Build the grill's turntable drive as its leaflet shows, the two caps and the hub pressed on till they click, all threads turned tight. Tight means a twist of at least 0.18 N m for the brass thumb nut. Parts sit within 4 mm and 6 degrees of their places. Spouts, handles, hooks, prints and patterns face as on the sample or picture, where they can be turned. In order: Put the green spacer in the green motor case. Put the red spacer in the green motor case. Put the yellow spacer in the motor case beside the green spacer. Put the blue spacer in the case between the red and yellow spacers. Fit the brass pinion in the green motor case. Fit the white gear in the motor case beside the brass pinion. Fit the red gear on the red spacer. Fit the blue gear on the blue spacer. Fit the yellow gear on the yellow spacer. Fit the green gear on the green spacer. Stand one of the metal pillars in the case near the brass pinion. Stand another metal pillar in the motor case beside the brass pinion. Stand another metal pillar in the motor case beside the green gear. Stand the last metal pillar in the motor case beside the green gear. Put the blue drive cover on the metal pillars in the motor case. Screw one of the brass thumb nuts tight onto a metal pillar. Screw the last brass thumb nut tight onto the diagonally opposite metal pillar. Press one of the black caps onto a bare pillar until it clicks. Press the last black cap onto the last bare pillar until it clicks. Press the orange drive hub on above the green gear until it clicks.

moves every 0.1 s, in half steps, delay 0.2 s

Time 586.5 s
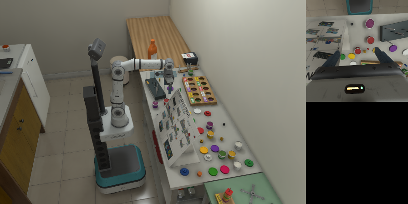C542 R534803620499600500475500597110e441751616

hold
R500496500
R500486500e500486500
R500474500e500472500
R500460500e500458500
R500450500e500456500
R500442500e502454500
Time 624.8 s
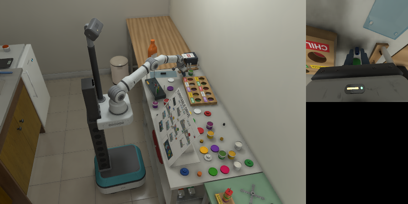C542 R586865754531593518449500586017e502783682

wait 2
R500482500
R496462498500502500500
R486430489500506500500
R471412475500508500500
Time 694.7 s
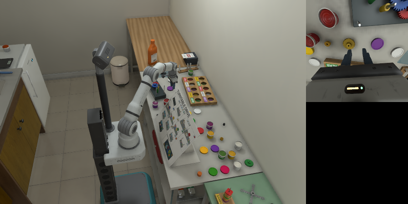C542 R552844673506600503462500593033e501750597

R512524481498500504500
R503510492
R502504496
hold
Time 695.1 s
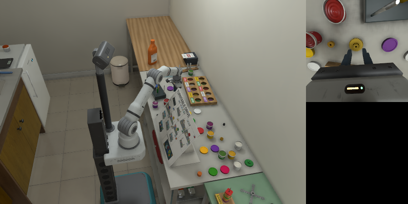C542 R557852667500600500462500593033e508754597

hold
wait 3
R500512500
R500526500
R500544498
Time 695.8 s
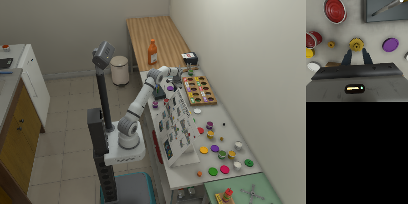C542 R557852666500600500462500593033e508754597

R502552498
R502548498
R502536500
R500518500
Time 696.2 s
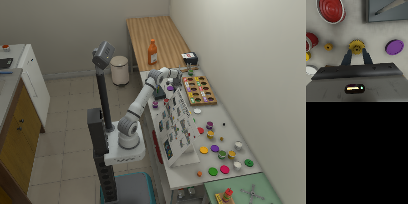C542 R557860666500600500462500593033e510757599

hold
hold
R500500500500500500484
hold
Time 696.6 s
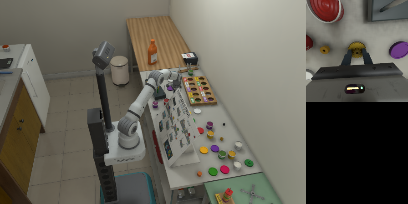C542 R558865666500600500462500593033e511759600

hold
hold
hold
hold
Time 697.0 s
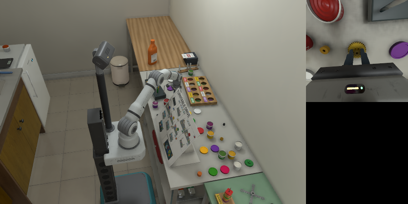C542 R558865666500600500462500593021e511759600

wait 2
R498484498
R494466497500502500500
R488434495500504500500
R479410494498504500500
R473392494498506500500
R466390497500506500500
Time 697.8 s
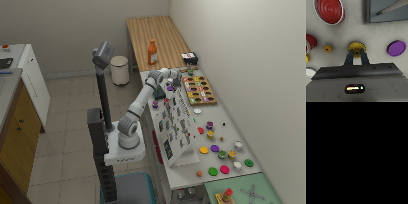C542 R556859666500600500464500593021e509756598

R458392506500506502500
R449398515500506502500
R440408528500506500500
R429422537500506500500
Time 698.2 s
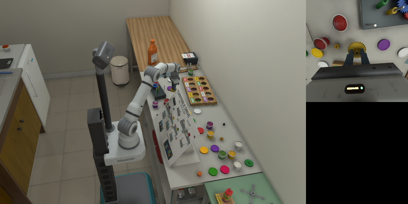C542 R550837665500600500467500594021e502745592

R418446548500506500500
R411470558500506502500
R409502561500506502500
R415520554500506500500
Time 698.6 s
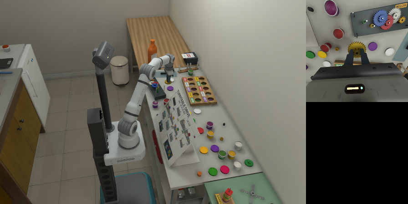C542 R537821672500600500471500596021e494740592

R437528538500504500500
R460522522
R483514510500502502500
R492506503
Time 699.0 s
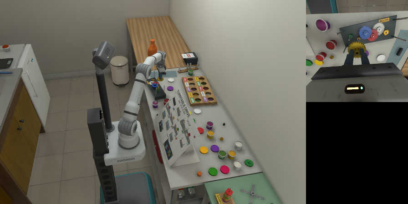C542 R520823683501600500475501597021e488743598

hold
hold
hold
hold
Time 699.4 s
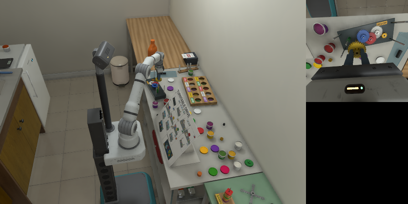C542 R518825684500600500476500597021e487744599

hold
R500514500
R502530500
R502544500
R502548500
R500542498
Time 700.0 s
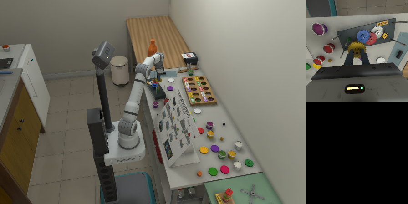C542 R518828684500600500476500597021e487745600

R500534500
R500524500
R500524500
R500530500
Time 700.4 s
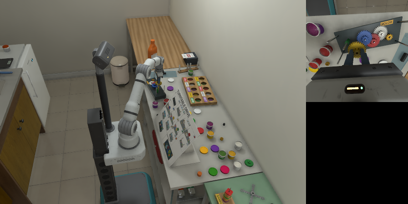C542 R518836684500600500476500597021e488747601

R500540500
R500534502
R500520502
R502508502
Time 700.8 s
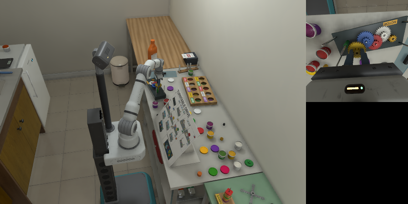C542 R518843684500600499476500597021e488749603

hold
hold
R500500500
hold
hold
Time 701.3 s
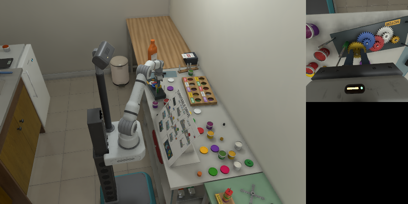C542 R518845684500600499476500597021e488750604

hold
R500500502500500500510
R500502502500500500509
hold
hold
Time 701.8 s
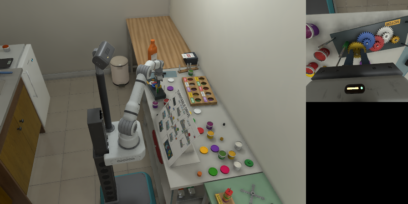C542 R518845684500600500476500597022e488749604

R500492498
R500476498
R502450498502498498500
R504414498501496494500
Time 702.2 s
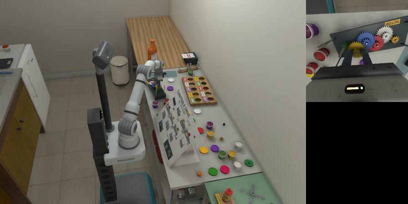C542 R518844684500600500476500597030e488750604

R505380493503496490500
R507362489503494488500
R512356481503494486500
R518358472503492486500
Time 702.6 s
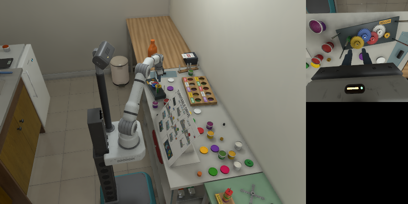C542 R519826683505600501474500596030e486744599

R523360464505492486500
R530364451505492488500
R539372438505494486500
R545384426505494486500
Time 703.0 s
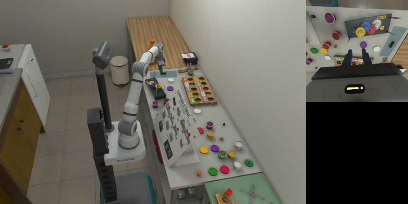C542 R523798678514599505468500595030e483734589

R552398413505494486500
R559416398505494488500
R564442390503494488500
R564472390503494488500
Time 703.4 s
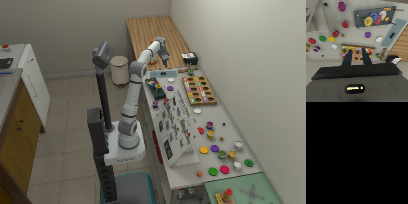C542 R532775662523597509464499593030e481724574

R554498407503494490500
R537516438503496492500
R519522470
R505516491
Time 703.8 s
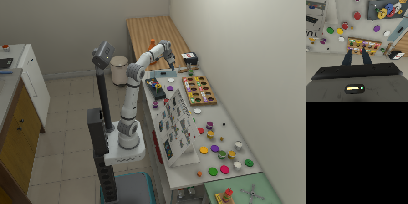C542 R544771642530595513460500592030e477716556

hold
hold
hold
hold
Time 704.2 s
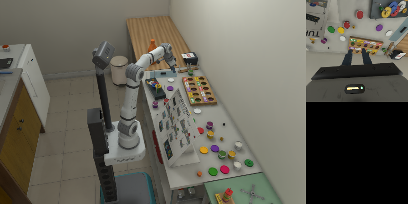C542 R545773640531594514460500592030e476715553

B499500503
B497500509
B495500518
B493500530
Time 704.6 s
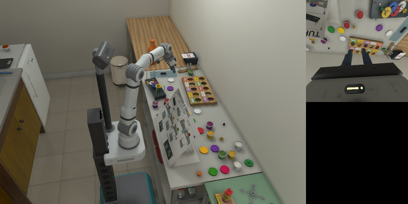C542 R545773640531594514460500592030e476715553

R496500500500498498500 B491500541
B489500552
R498500502 B487500562
B485500572
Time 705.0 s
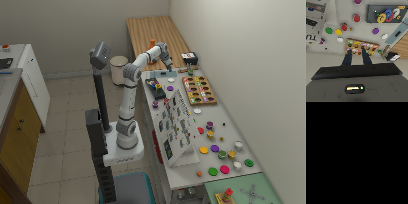C542 R536773644530594515454500589030e472715553

R498500502 B483500582
B481501592
B480501601
R498500500 B479501610
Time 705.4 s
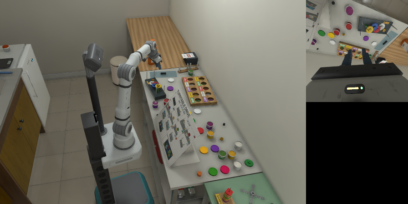C542 R513773652528594519443500582030e463715554

B478500618
R498498500 B477501626
B477501631
R499502502 B476501635
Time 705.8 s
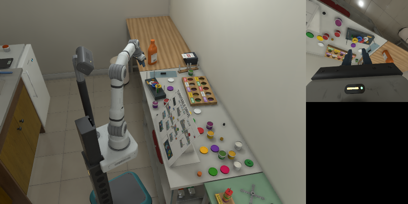C542 R479773659524594524428500569030e450715553

B475500640
R498496495 B476502642
B477503642
B475500638
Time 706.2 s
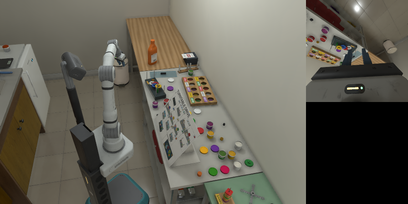C542 R437773659517594530414500550030e434715549

B474498635
B478502628
B480503624
B477497611
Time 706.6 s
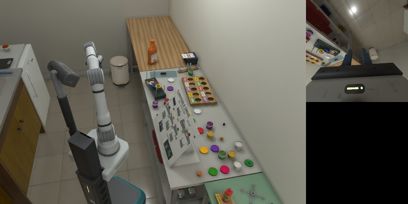C542 R392772647509594534403500526030e418716542

R512492486 B477497605
R510488486 B481502595
B482500590
R496508509 B482497580
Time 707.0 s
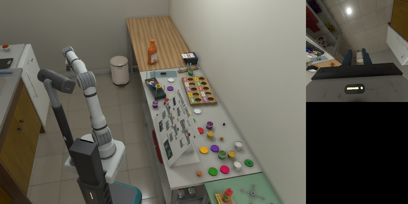C542 R356771630500594535400500502030e405715534

B486499574
B489501565
B489499553
R504500500 B490497543
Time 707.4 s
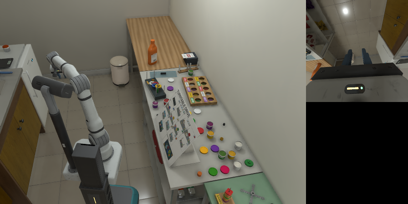C542 R333772613495594535401500486030e397715525

B494499534
B497499524
R495508510 B495498511
B490498498
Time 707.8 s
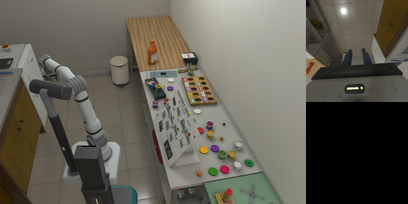C542 R322773604493594534402500478030e394715520

B482499483
B474499466
R500502500500502500500 B465500447
R505500503 B457501431
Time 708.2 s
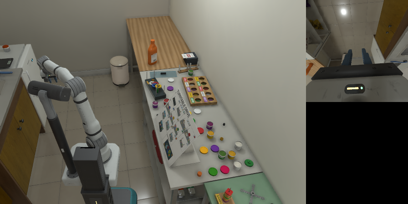C542 R323773601493594533402500478030e394715517

R504498501 B451502418
B447501409
R503500501 B444502398
B441504389
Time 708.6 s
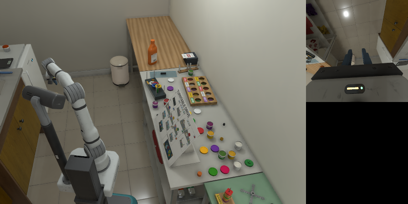C542 R337773595497594534400500492030e396715503

R499500498 B441505385
R500500500 B443505384
B445507384
B448509390
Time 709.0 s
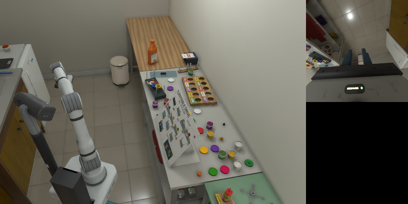C542 R358773584504594534401500511030e398715484

B453510401
B462507417
R507500504 B469508432
B475511458
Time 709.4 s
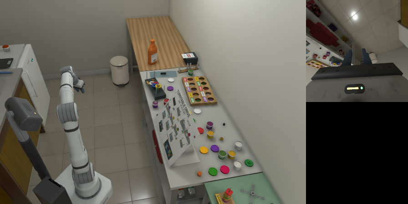C542 R382773572512594532406500533030e399715465

R482500501 B485510480
R492502501
hold
hold
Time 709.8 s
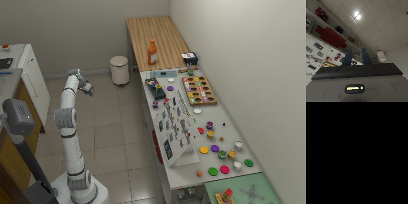C542 R395773566515594531410500544030e399715456

hold
hold
hold
hold
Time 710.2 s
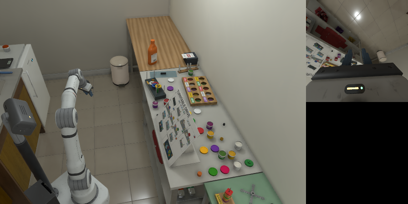C542 R395773566515594531410500544030e399715455

hold
hold
hold
B500500500
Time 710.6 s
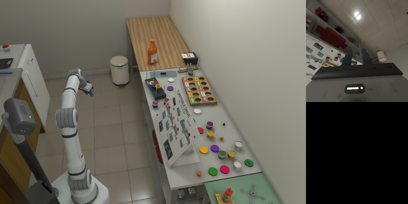C542 R396773566515594531410500544030e399715455

B502500498
B507500491
B515500481
B522499467
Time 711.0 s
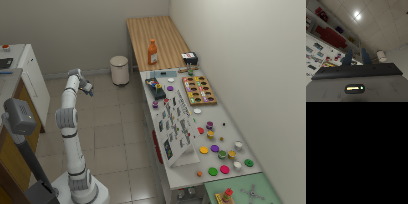C542 R396773566515594531410500544030e399715455

R505502503 B529498450
B535497435
R504500501 B541496423
B545495412
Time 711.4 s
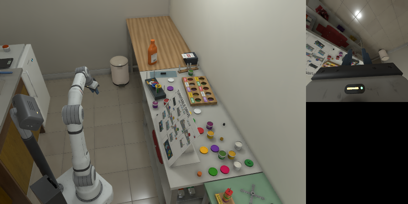C542 R408773573517594530412500548030e405715461

R504500500 B549493404
B552492399
B555490397
R503500499 B555489397
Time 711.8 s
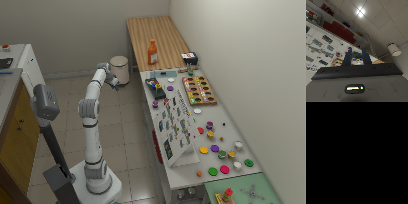C542 R444773583521594527420500561030e423715473

B554488400
B553486407
B551484420
B547484432
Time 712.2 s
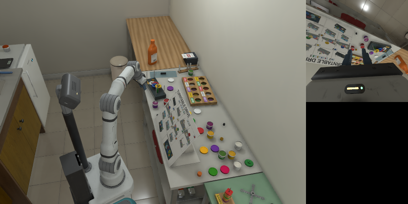C542 R495773586527594522436500577030e448715483

R496500502 B542482442
B537481455
R498498498 B529480466
R496498500 B522479475
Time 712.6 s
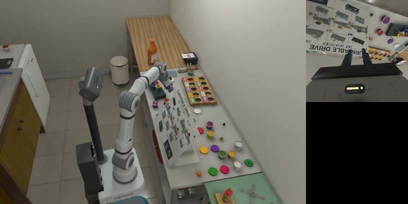C542 R537773580530594516452500588030e473715487

B515478488
R496500500 B508476499
hold
hold
